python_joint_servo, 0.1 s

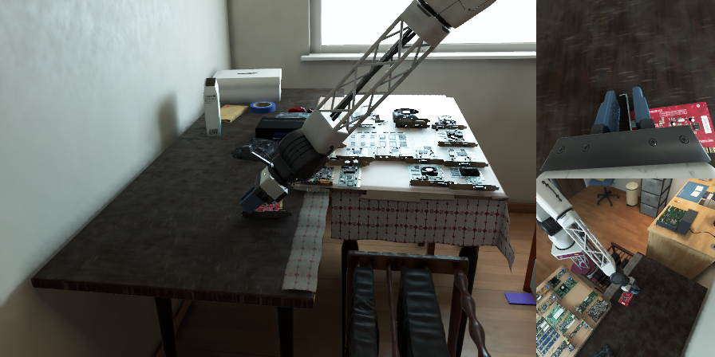R joints -41 -1 68 73 123 9 48, 683 613 42, 45 57 -69, 79 -61 0, 23. Camera -292 1214 595, 76 -52 -39, -58 -82 -4
arm.servo_j([-0.718, -0.019, 1.180, 1.267, 2.154, 0.165, 0.845])
arm.gripper.move(0.023)

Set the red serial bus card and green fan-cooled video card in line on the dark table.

arm.servo_j([-0.717, -0.021, 1.215, 1.238, 2.171, 0.173, 0.831])
